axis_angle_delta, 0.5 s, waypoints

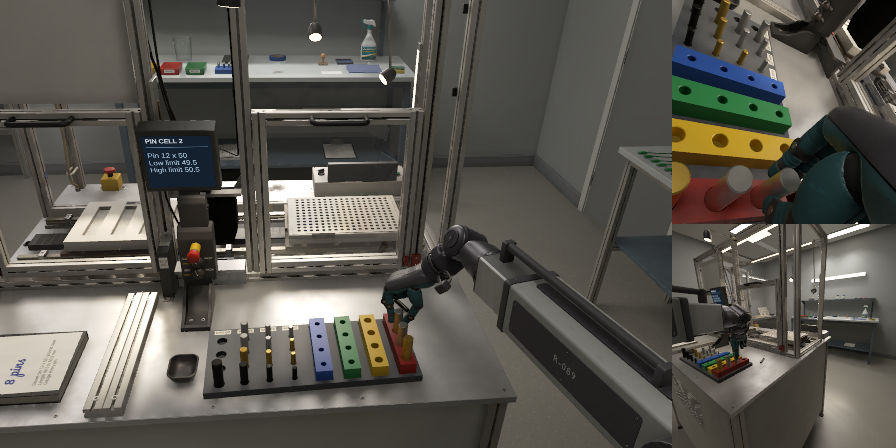R 485 -436 972, 0 5 -100, 99 -12 0, 12, tips 15 34 122, 24 62 123, 7 59 122, -8 29 64, -17 31 56. Base. Camera 345 495 1718, 26 -83 -49, -95 -31 2

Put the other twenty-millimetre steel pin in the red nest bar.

position: 0.0 0.0 -0.3; rotation: -0.89 -0.45 0.13 0.1; gripper: 0.0; thumb: 0.0 0.6 -0.2; index: -0.1 -0.4 -0.1; middle: 0.0 -0.2 -0.1; ring: 0.0 0.0 -0.1; little: 0.1 0.0 0.1
base: 0.0 0.0 0.0
